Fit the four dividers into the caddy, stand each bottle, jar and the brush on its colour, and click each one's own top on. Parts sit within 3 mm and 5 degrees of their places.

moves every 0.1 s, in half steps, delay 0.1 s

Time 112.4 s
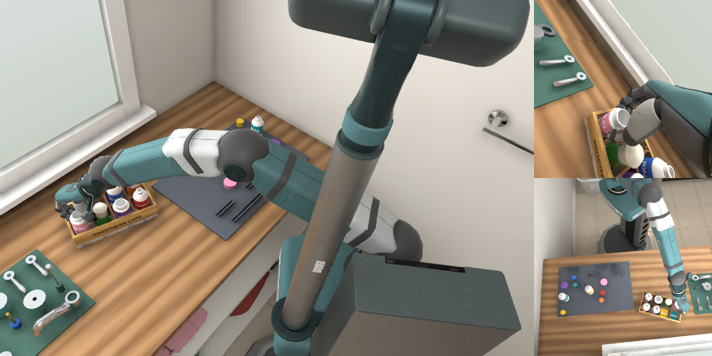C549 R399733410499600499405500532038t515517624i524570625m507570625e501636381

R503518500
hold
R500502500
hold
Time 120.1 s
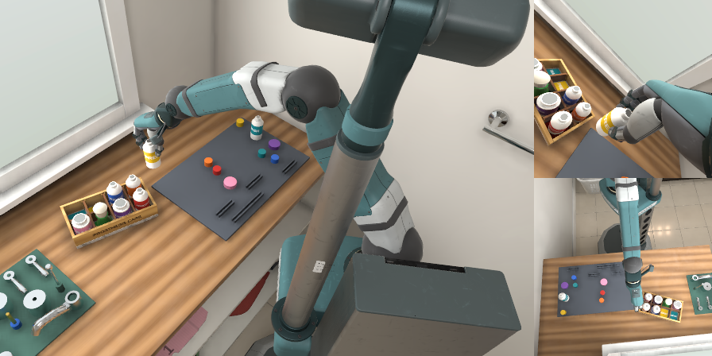C549 R438706449501600500418501557033t515523624i524571626m506571625e526609392

R395504434500482503500
R396510435500484503500
R407522441500486500500
R423534452500488500500
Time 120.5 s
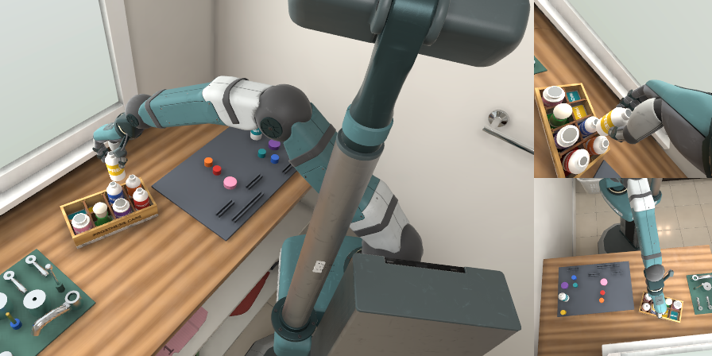C549 R416706436500600500411500546033t515523624i524571626m506571625e515618389

R446550465501492501500
R465558477500496503500
R483548488
R494530497
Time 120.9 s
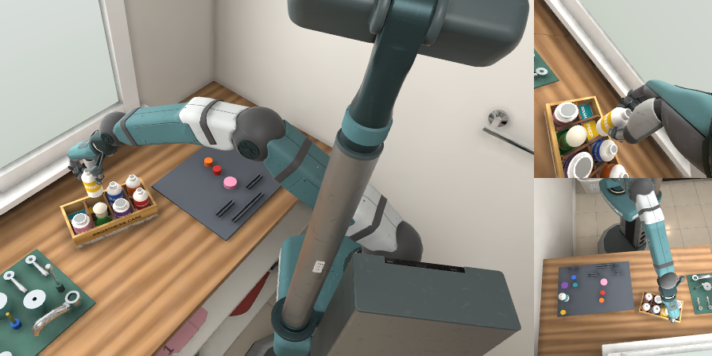C549 R404716429500600500409500541033t515523624i524571626m506571625e507629388

R500514500
hold
R501502499
hold
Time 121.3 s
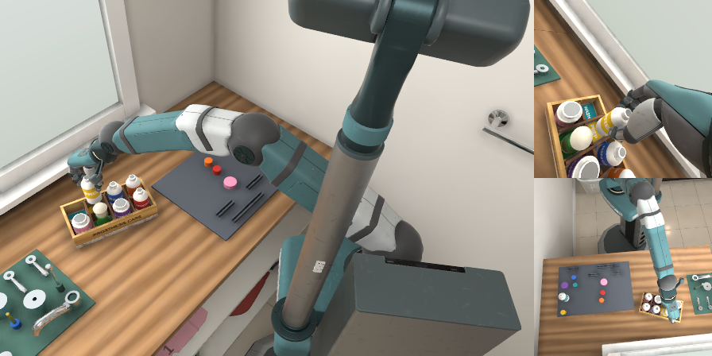C549 R403720429500600500409500541033t515523624i524571626m506571625e505632388

hold
hold
hold
R503510500499502501500
R503524500497504503500
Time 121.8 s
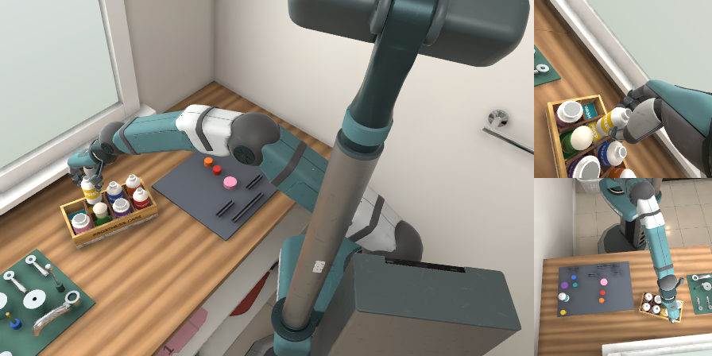C549 R403721428500600500409500541033t515523624i524571626m506571625e505632388

R503538500497504503500
R503546500
R501544501499502501500
R500538500
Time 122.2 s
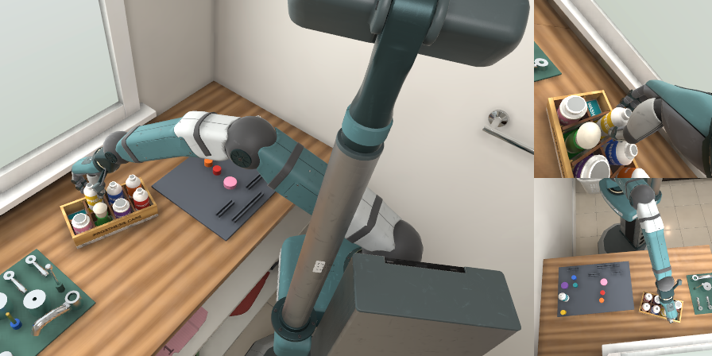C549 R404729428498600498410499543033t515523624i524571626m506571625e504635389

R500528500
R501520499
hold
hold
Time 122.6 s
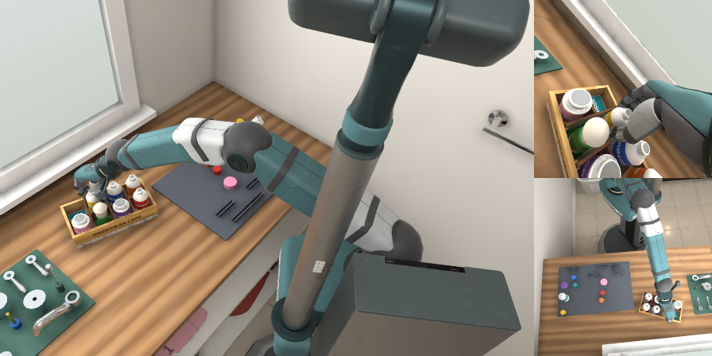C549 R404734428498600498410499544033t515523624i524571626m506571625e503638389

hold
Rt500507499i500496499
Rt500502500i500499500m500499500
R500500500t500499500i500501500m500501500
Rt500497500i500503500m500503500
Rt500495500i500505500m500505500
Rt500495500i500506500m500505500
R500498500t500497500i500503500
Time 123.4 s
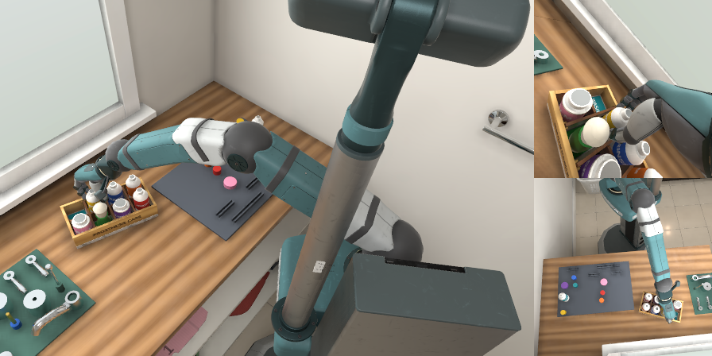C549 R404734428498600498410499544039t515519625i524574626m506574625e503638389

Rt500499500m500501500
hold
hold
R507470505
R518442513500502500500t501497500i500503500m500503500
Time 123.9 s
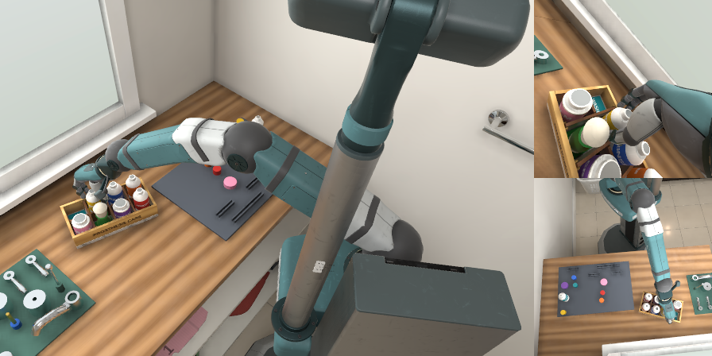C549 R404734428498600498410499544045t515516625i524577626m506577626e503638389

R544432536500508500500
R570444558500512500500
R589464573500516500500t500499500
R598482579501518499500
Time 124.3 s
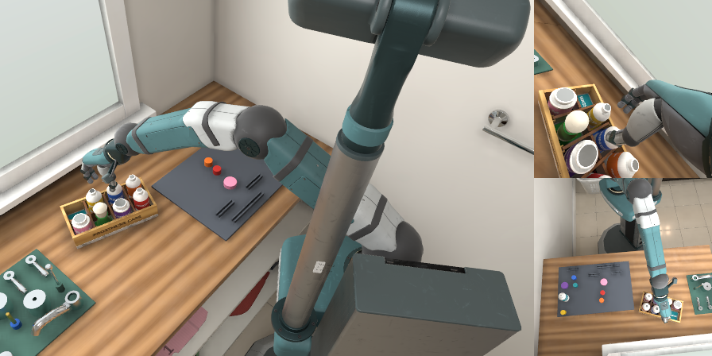C549 R412723435498600499412499548050t515514625i524580626m506579626e509627391

R602494580500518497500
R602498583500518497500
R603500584500520497500
R603500584500520500500
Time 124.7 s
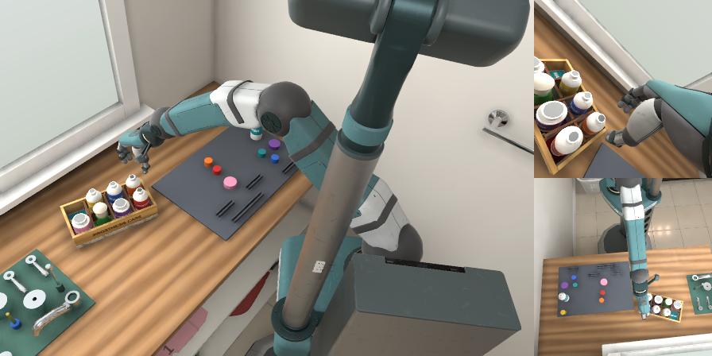C549 R432720451498600499419499559051t515514625i524580626m506580626e519618396

R602500583500520500500
R603500584501520499500
R603500584500522497500
R604500583499522499500
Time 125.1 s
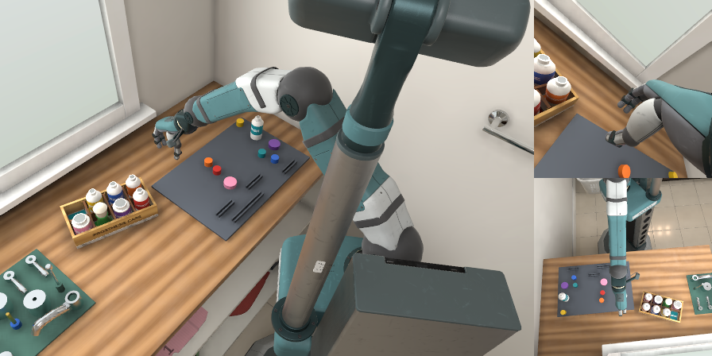C549 R452720467498600500428499570051t515514625i524580626m506580626e528614402

R604500583499522499500
R603500584501522499500
R603498584501522499500
R604500583501522499500
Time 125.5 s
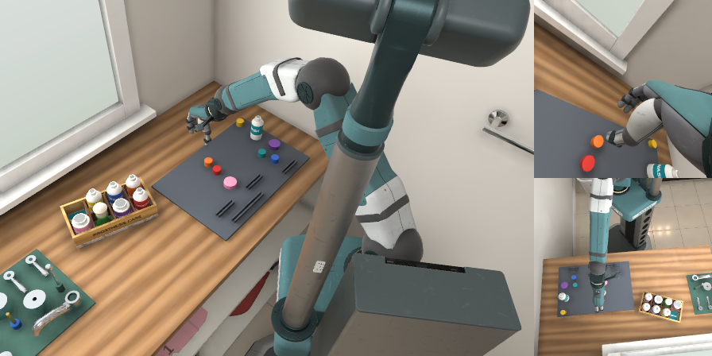C549 R473720484499600499440500580051t515514625i524580626m506580626e536613408

R604500583501522499500
R604500583501520499500
R604500583500520497500
R603502582499520499500
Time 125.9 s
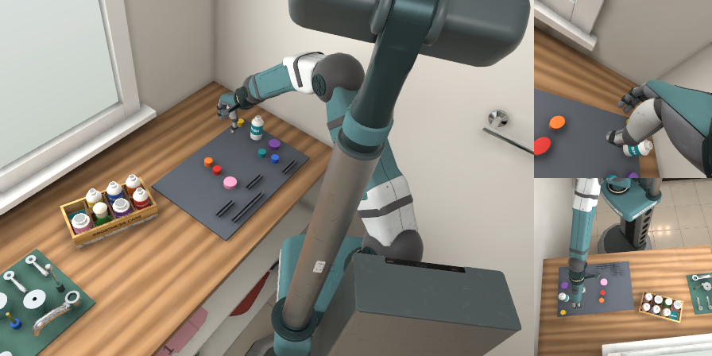C549 R494720500499600500453500588051t515514625i524580626m506580626e544614415

R592508573500518500500
R576512558501514499500
R550514539501508499500
R526516519500504500500
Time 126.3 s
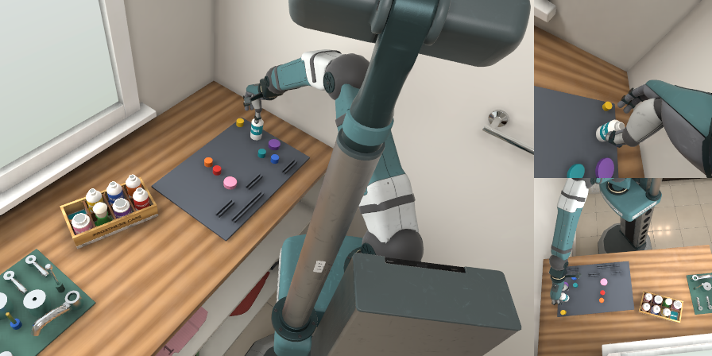C549 R512722515500600500465500594051t515514625i524580626m506580626e551619422

R511510506
R506504503
hold
R501502501
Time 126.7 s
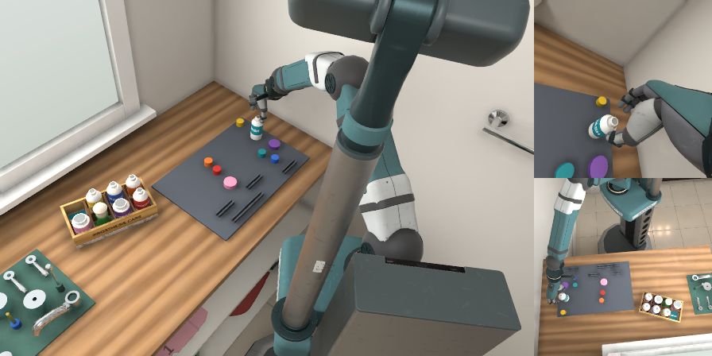C549 R515724518500600500467500594051t515514625i524580626m506580626e552620423

R501502499500500500500
hold
hold
hold
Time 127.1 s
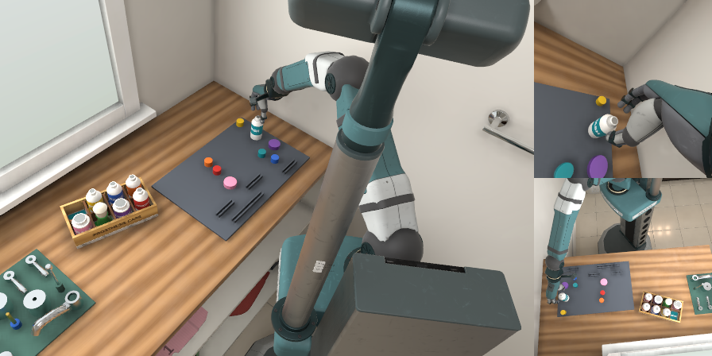C549 R516724518500600500467500594051t515514625i524580626m506580626e552621424

R499520501
R499542501t500505500i499494500m500495500
R499554501
R500550500t500505500i500494500m500494500
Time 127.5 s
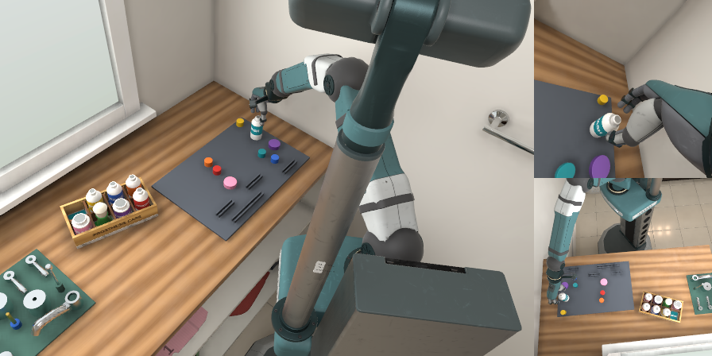C549 R515728518500600500467500594049t515514625i524579626m506579626e552623425

R500532500t500505500i500494500m500494500
Rt500504500i500493500m500494500
Rt500504500i500493500m500494500
Rt499500500i500498500m500497500
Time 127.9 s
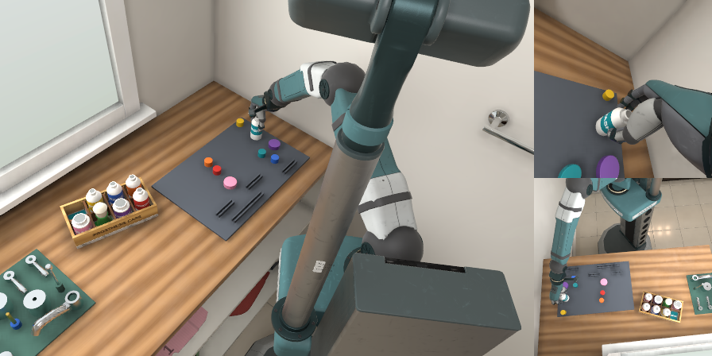C549 R515735518500600500467500594036t515520625i524571626m506571626e551627427

Rt500505499i500497499m500499499
Rt501510498i499496498m500498498
Rt501513497i499494498m500496498
hold
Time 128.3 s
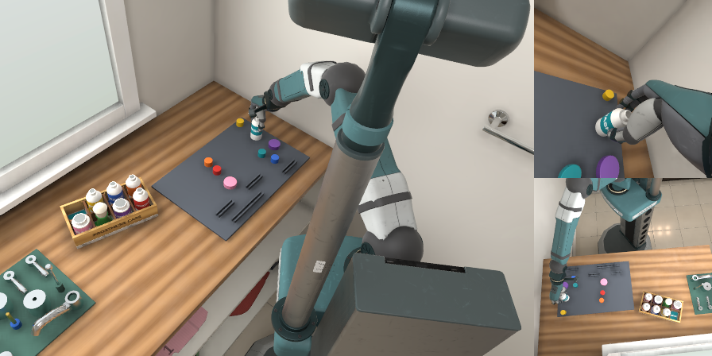C549 R515735518500600500467500594034t515520625i524570626m506570625e551627427

R500494500t501511498i499493499m500495499
R500468500
R499438499
R492406491500498500500
